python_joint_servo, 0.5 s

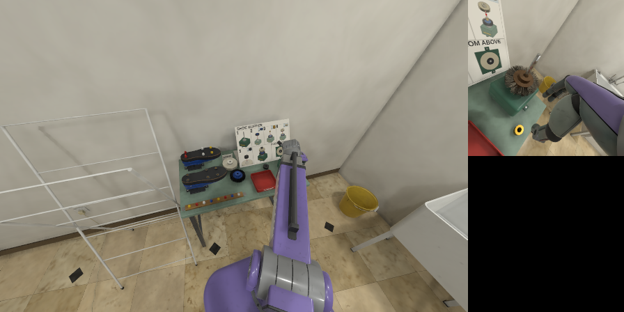R joints 35 89 42 -28 -63 55, 518 -406 187, 5 1 -100, 14 -99 0, 58, tips 15 11 122, 24 84 123, 6 84 123, -9 31 76, -18 32 68. Torso joints 697. Base. Camera 33 143 881, 67 -23 -70, -33 -95 0
arm.servo_j([0.611, 1.550, 0.042, -0.482, -1.099, 0.961])
arm.gripper.move(0.058)
arm.move_thumb(0.015, 0.011, 0.122)
arm.move_index(0.024, 0.084, 0.123)
arm.move_middle(0.006, 0.084, 0.123)
arm.move_ring(-0.009, 0.031, 0.076)
arm.move_little(-0.018, 0.032, 0.068)
torso.move(0.697)
base.move(0.000, 0.000, 0.000)

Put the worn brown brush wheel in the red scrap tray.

arm.servo_j([0.718, 1.677, 0.082, -0.129, -1.013, 0.558])
arm.gripper.move(0.059)
arm.move_ring(-0.008, 0.031, 0.078)
arm.move_little(-0.018, 0.033, 0.071)
